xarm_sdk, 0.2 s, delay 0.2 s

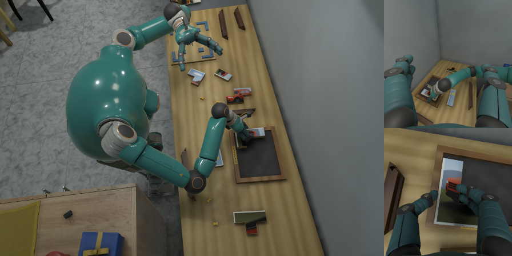R 577 -135 68, 56 -4 -83, 12 -98 13, 37, tips 0 -28 146, 12 23 146, -12 29 147. L 389 -26 471, 34 -93 -15, -94 -34 -6, 126, tips 0 75 145, 12 -74 147, -12 -74 147. Base. Camera 335 -720 1228, -1 48 -87, 99 -11 -7
right.set_servo_cartesian([577.4, -135.3, 68.1, 171.3, -33.1, 11.6])
right.set_gripper_position(246)
right.move_thumb(0.0, -27.6, 146.1)
right.move_index(11.5, 23.3, 146.2)
right.move_middle(-11.5, 28.9, 147.1)
left.set_servo_cartesian([388.8, -25.5, 471.0, -158.7, -81.0, -91.3])
left.set_gripper_position(850)
left.move_thumb(0.0, 75.1, 145.4)
left.move_index(11.5, -74.1, 146.5)
left.move_middle(-11.5, -74.1, 146.5)
base.move(0.0, 0.0, 0.0)

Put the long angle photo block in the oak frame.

right.set_servo_cartesian([577.5, -134.7, 57.9, 171.0, -31.2, 11.8])
right.set_gripper_position(153)
right.move_thumb(0.0, -25.4, 145.1)
right.move_index(11.5, 24.6, 146.5)
right.move_middle(-11.5, 24.6, 146.1)
left.set_servo_cartesian([388.7, -25.5, 471.0, -158.0, -81.0, -92.1])
base.move(0.2, 0.1, 0.0)
